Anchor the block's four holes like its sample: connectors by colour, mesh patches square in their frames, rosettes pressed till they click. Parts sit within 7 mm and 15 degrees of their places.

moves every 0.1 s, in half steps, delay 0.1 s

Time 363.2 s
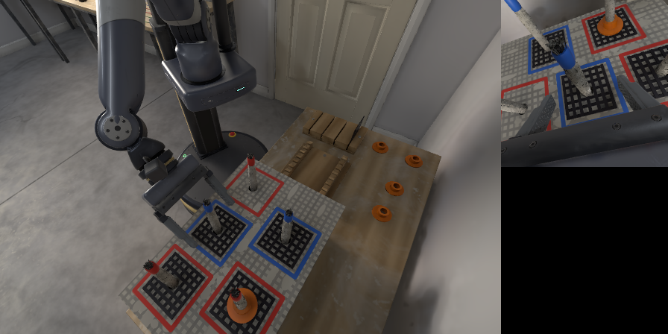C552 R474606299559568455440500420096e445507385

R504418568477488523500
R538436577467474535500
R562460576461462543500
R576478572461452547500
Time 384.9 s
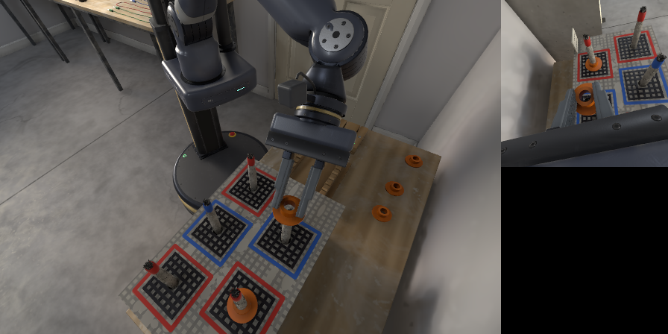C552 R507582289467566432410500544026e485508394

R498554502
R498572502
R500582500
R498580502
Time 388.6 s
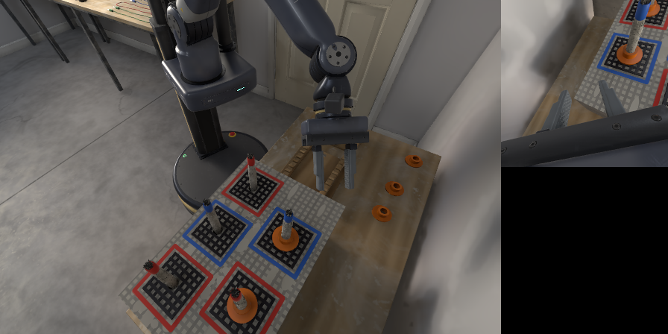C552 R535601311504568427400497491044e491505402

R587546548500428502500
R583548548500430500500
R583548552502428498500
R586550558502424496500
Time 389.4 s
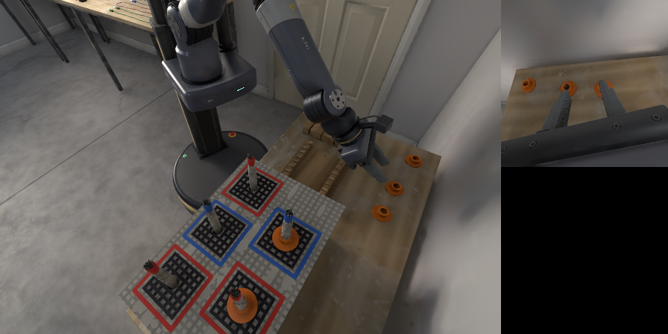C552 R575624336570567474466499406044e498518393

R565570536500458494500
R545558519500478496500
R526540503500492498500
R510520500
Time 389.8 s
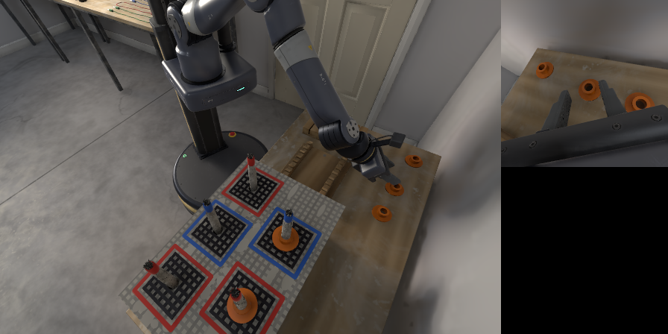C552 R588638342576565494493500400044e506535387

hold
R498498498
hold
R500502500
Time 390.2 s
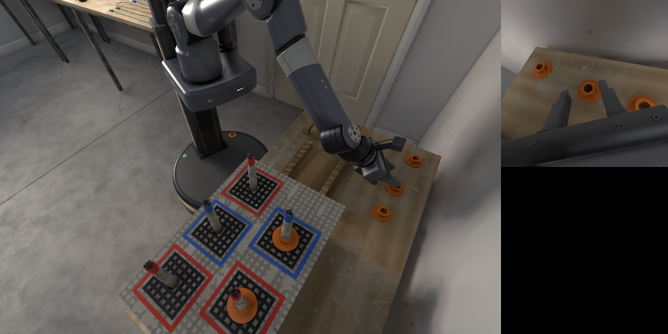C552 R589639342576565495493500400044e508538387

R510516500
R522532497
R526542497
R526542497
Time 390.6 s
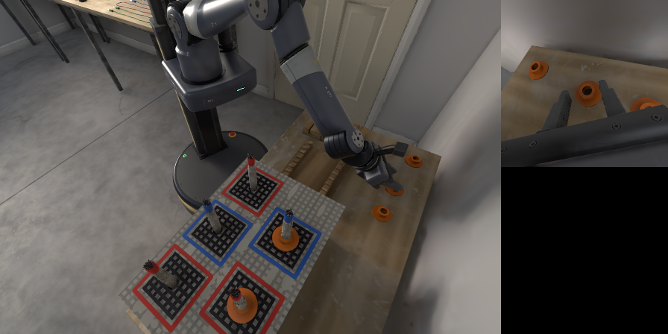C552 R593645341576565495493500400044e509542386

R520532499
R510520500
R502508500
R500500500
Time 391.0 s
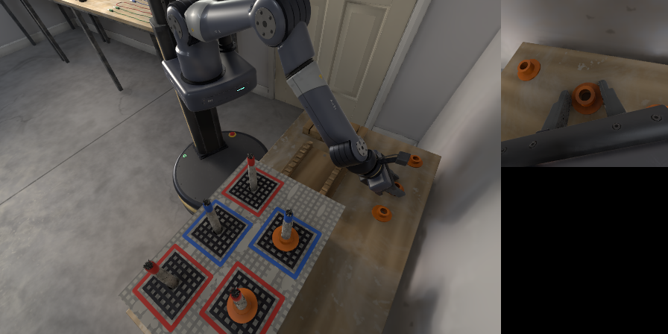C552 R596652341576565495493500400044e513551385

hold
hold
R498498500500500500460
R498498500500500500460
R498498500500500500460
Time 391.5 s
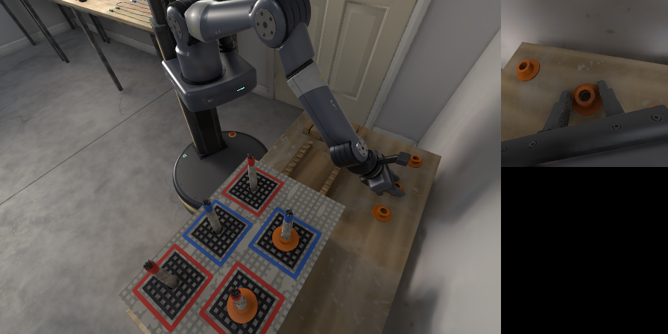C552 R597652341576565495493500400037e513551385

R498498500500500500467
hold
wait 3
R498488502
R496476500
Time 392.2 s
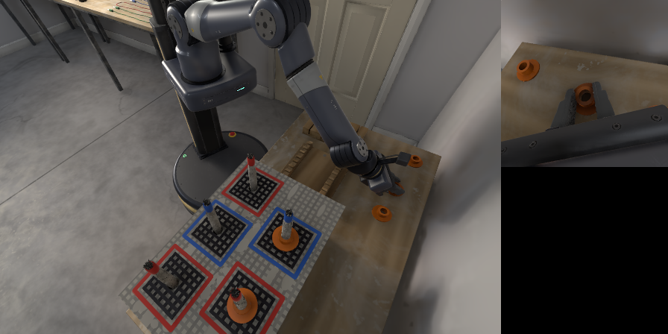C552 R597652341576565495493500400027e513551385

R488454496
R472438489500498502500
R445422477500498504500
R423416470502498506500
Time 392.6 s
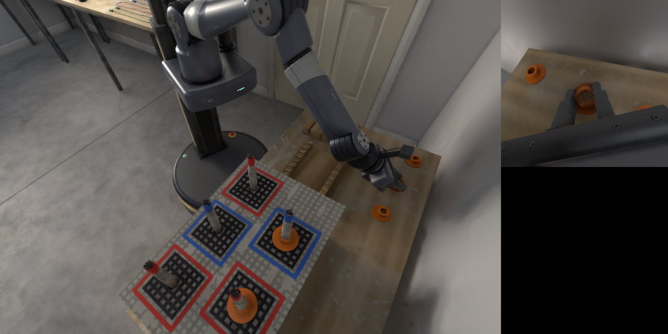C552 R594643340576565495493500400027e510543386

R411414464502498506500
R407420460
R401422459500502504500
R401426461502504506500
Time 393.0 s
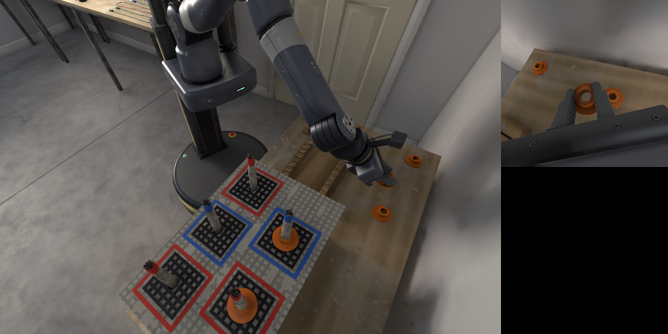C552 R573623331573568496494500400027e493523385

R399426461502508504500
R399430459502510502500
R399430459502512502500
R397432457502514502500
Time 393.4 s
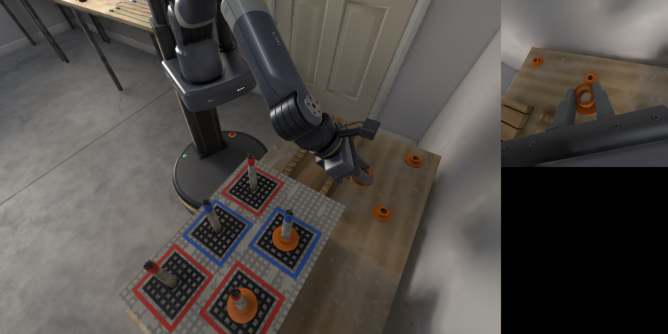C552 R553609323571570493489501401027e483514386

R399434459500516502500
R397436459500520502500
R395438459500522500500
R391440457498522500500
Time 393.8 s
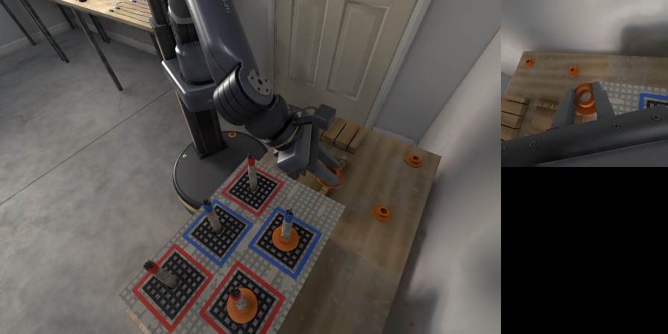C552 R531595314569571484476502403027e470505390

R389444457498524500500
R387448457496528498500
R387454457496530498500
R383460453494532498500
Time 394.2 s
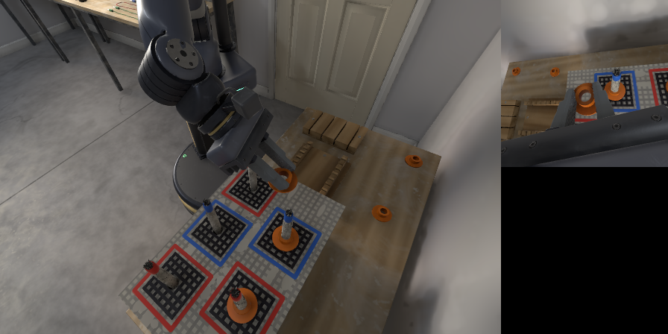C552 R506582305565570470458501409027e458499394

R381466453494534498500
R381474455496536498500
R377484455498540498500
R375494455498542498500
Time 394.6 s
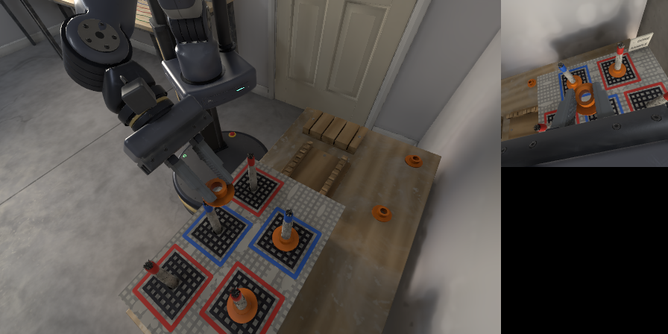C552 R480575295556568452436499423027e449497398

R389500463498538496500
R407504470498532496500
R431504478498524498500
R458502487498516500500
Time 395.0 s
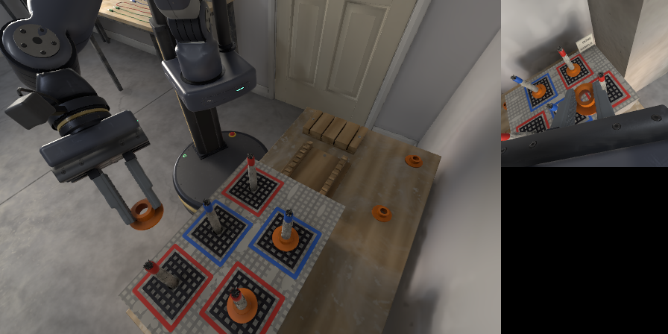C552 R455575286542565437417500444027e442497397

R480500495500508500500
hold
hold
hold
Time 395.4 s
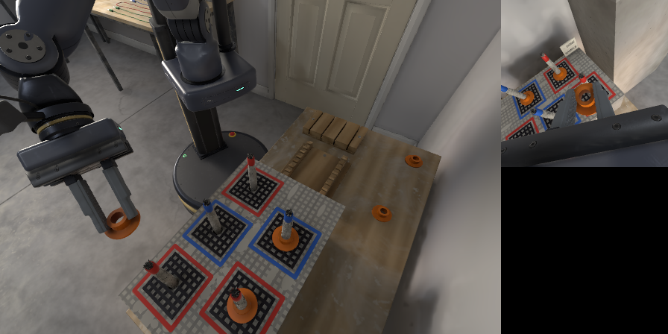C552 R449575284538565434413500450027e441498396

hold
hold
R502498504
R502500504
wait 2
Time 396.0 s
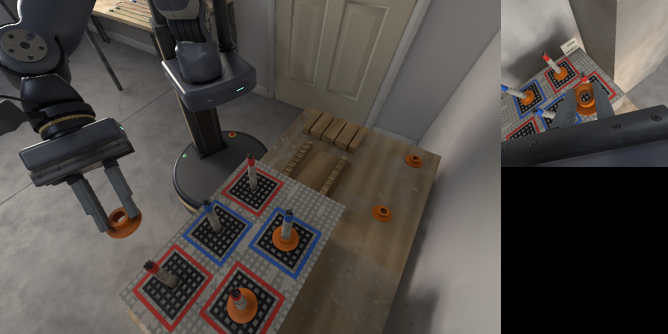C552 R450575285538565434413500450027e441498397

R500498502
R502498500
R514500484
R525502467
R533508453
R535512449
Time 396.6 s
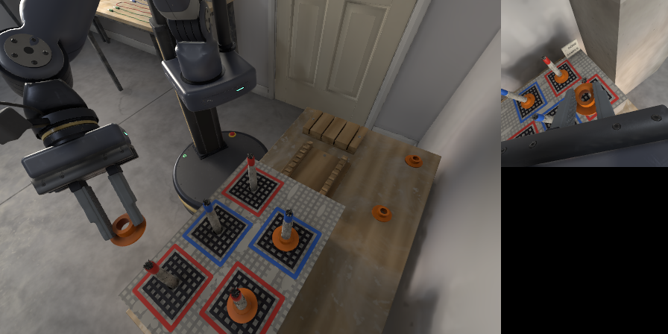C552 R453576281538565435413500450027e442500394

R527518461
R517520478
R508522492
R500524500
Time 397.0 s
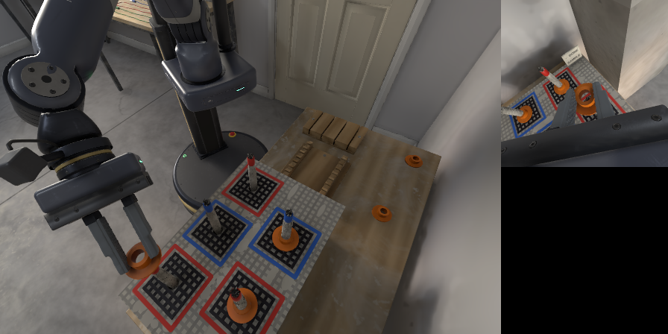C552 R458580272538565434413500450027e444506386

R498528502
R498536502
R500554502
R500574502
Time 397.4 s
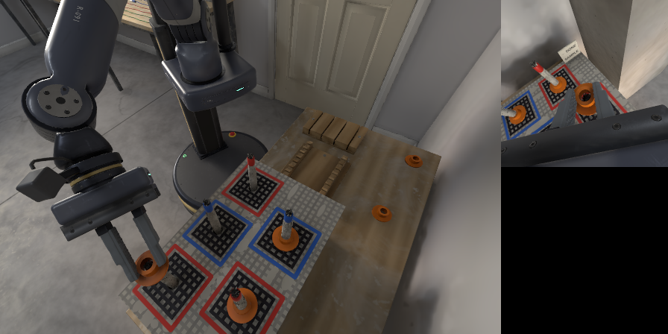C552 R459588272538565434413500450027e444509383

R500582502
R498580502
R498560502
R500540502
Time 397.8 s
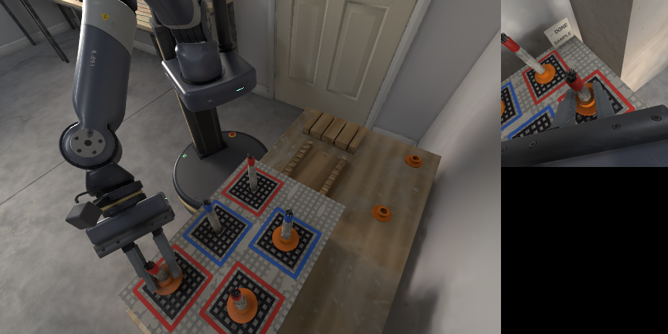C552 R459604272538565434413500450027e444515377

R500526502
R500518502
R500514504
R500512504
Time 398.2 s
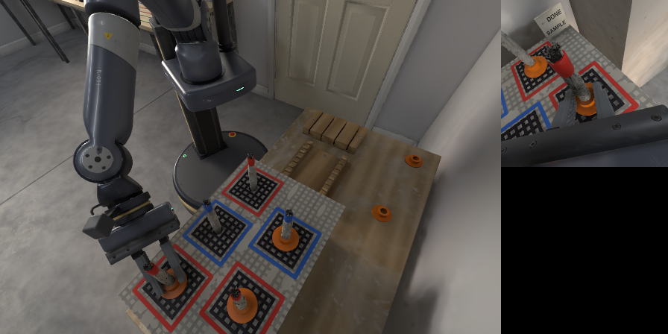C552 R458610271538565434413500450027e443518375

R500508502
R500502502
hold
hold
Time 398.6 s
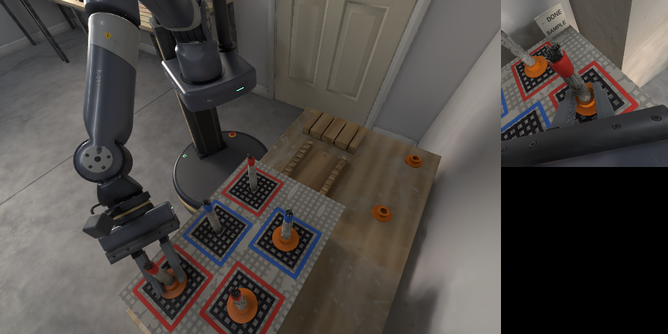C552 R458610271538565434413500450027e443518375

R500498502500500500500
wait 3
R500498502500500500517
hold
hold
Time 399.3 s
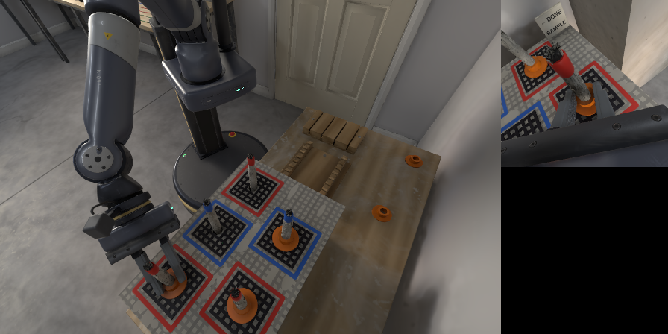C552 R458610271538565434413500450030e443518375

hold
hold
hold
hold
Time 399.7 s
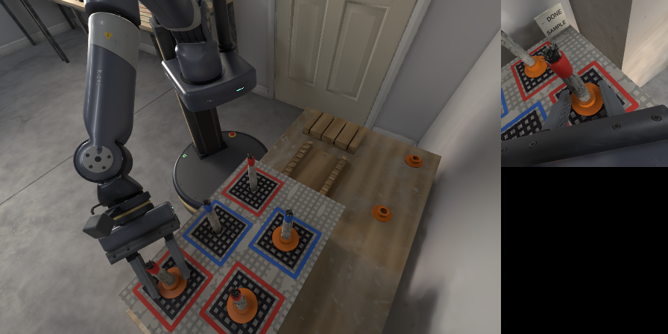C552 R458610271538565434413500450044e443518375

hold
hold
hold
hold
hold
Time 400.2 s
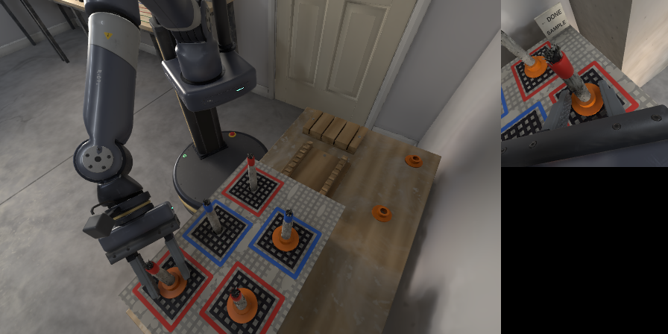C552 R458609271538565434413500450044e443518375

hold
R498494506
R494482514
R485456528
R481428543502502498500
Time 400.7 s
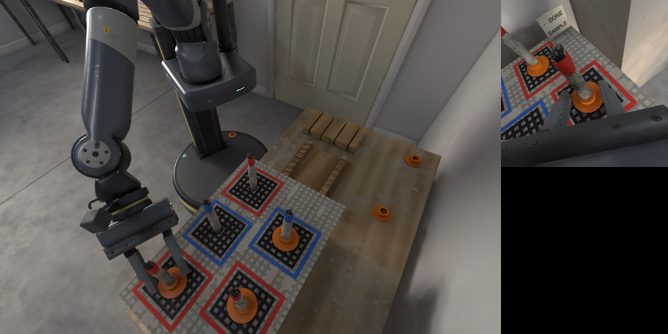C552 R458607273538565434413500450044e443517376

R493408554504504494500
R516400560506504488500
R552406559506496488500
R586424556504486492500
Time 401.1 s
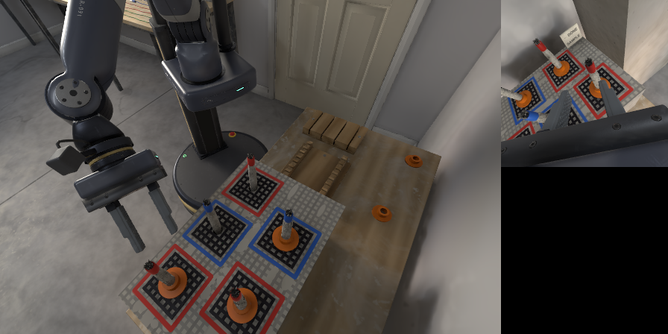C552 R458587285540564435412507452044e443503390

R611452553500472502500
R625478553498460512500
R631502551494456518500
R627518551493456520500
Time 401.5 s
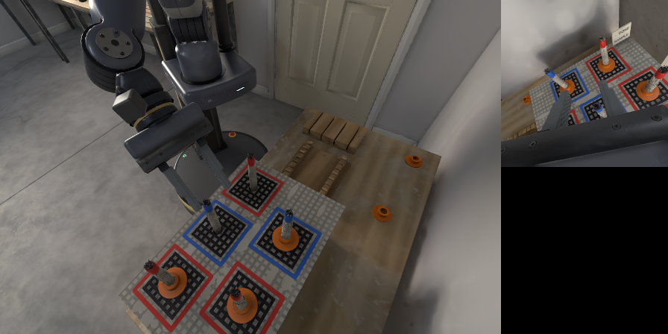C552 R483579296551566445425503434044e451495399

R627530551492456516500
R621538549492460512500
R621546549494464510500
R615550547496470506500
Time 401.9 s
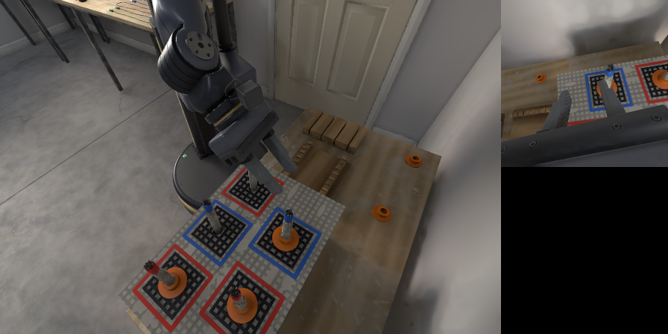C552 R512586307558570459450491414044e461496399

R613554545498476502500
R611560545498480500500
R609566547500482500500
R605572545502486498500
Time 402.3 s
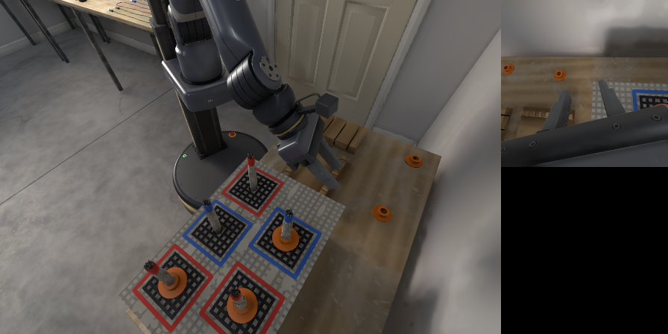C552 R537599316563571469467488406044e473502395

R603576541504490496500
R597582535506492496500
R591594526508492494500
R578598514510494492500
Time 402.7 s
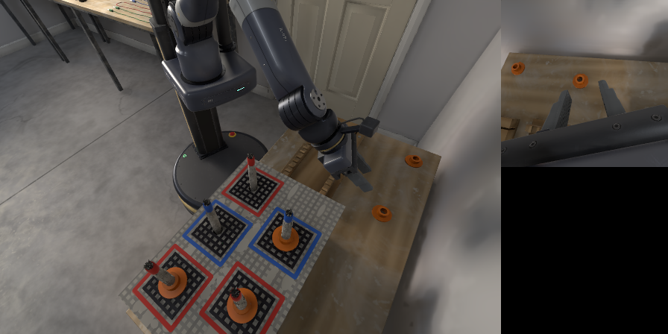C552 R560617325567571477474492404044e488514389

R560594502510494490500
R544584493508494490500
R528558491
R516532496
